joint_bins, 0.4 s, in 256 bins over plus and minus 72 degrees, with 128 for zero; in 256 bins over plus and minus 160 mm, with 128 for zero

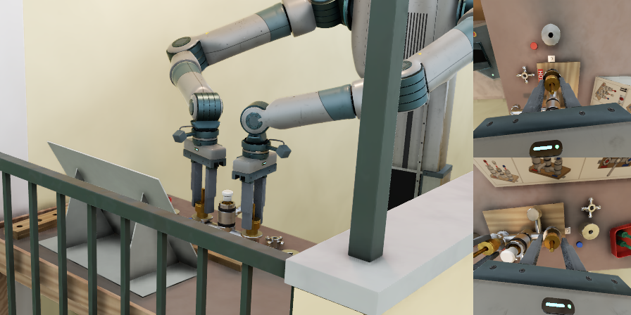R joints 53 53 -76 101 -114 78 -108, 552 -345 91, 0 0 -100, -41 -91 0, 48. L joints 70 -12 -100 58 -104 75 -20, 582 -183 91, 0 0 -100, 100 -7 0, 39. Torso joints 898. Base. Camera 2038 576 701, -84 -47 -26, -50 87 4

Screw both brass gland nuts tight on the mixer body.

130 128 125 128 128 127 103 52 130 128 123 128 133 125 43 52 128 128 128 128
